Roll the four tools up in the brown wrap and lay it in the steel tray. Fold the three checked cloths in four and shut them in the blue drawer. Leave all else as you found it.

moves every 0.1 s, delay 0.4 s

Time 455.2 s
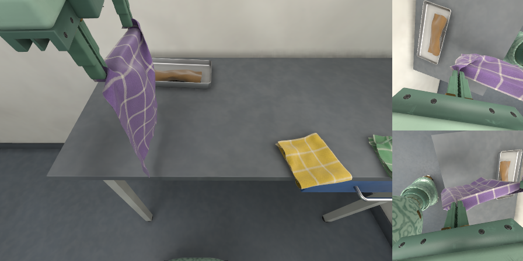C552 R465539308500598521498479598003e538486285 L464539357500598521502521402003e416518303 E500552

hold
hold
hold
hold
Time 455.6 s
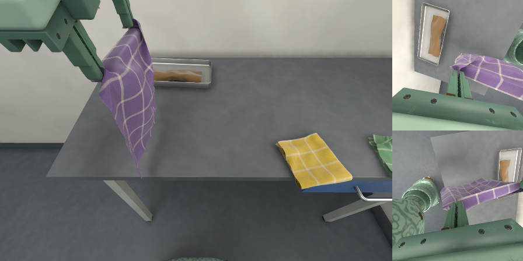C552 R464539308500598521500479598003e537486285 L464539357500598521500521402003e416518303 E500552

hold
hold
hold
hold
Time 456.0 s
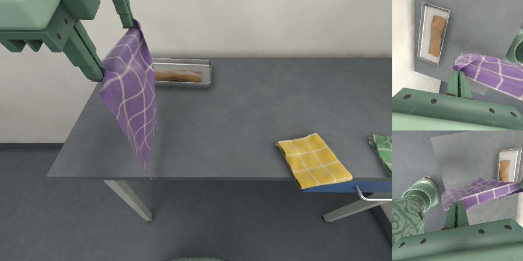C552 R465539308500598521500479598003e537486285 L464539357500598521500521402003e416518303 E500552

hold
hold
hold
hold
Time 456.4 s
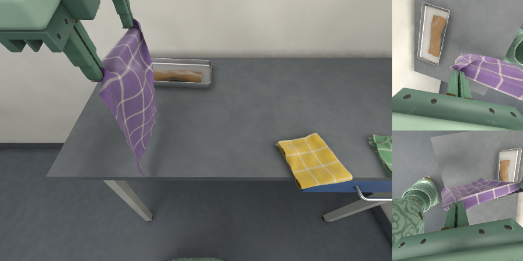C552 R465539308500598521500479598003e537486285 L464539357500598521500521402003e416518303 E500552

hold
hold
hold
R506506499 L507506500
